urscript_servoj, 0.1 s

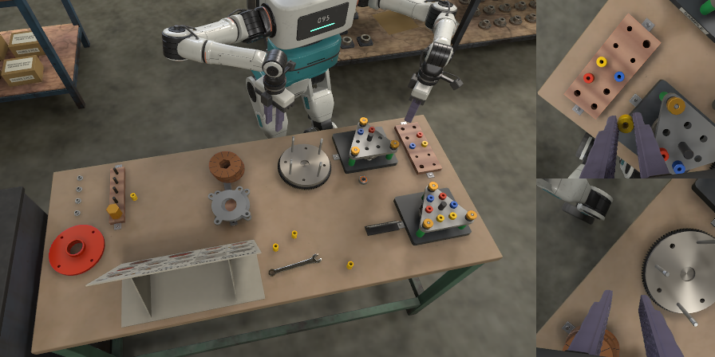R joints 138 66 -125 122 -70 89 122, 359 -300 162, 0 0 -100, 95 31 0, 37. L joints 96 24 -81 74 -88 103 -96, 541 136 167, 0 0 -100, 55 -84 0, 21. Torso joints 300. Base. Camera 1119 -705 1157, -48 24 -84, 45 89 0
servoj([2.4037, 1.1553, -2.1844, 2.1348, -1.2235, 1.5530, 2.1355]) # right
rq_move(182) # right
servoj([1.6772, 0.4166, -1.4099, 1.2840, -1.5320, 1.7921, -1.6826]) # left
rq_move(214) # left
set_torso([0.300])
set_base([0.000, 0.000, 0.0000])

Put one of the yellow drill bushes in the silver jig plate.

servoj([2.4041, 1.1567, -2.1844, 2.1351, -1.2235, 1.5530, 2.1348]) # right
servoj([1.6857, 0.2766, -1.4135, 1.1916, -1.5344, 1.7851, -1.6216]) # left
rq_move(254) # left
set_base([0.000, 0.000, -0.0001])
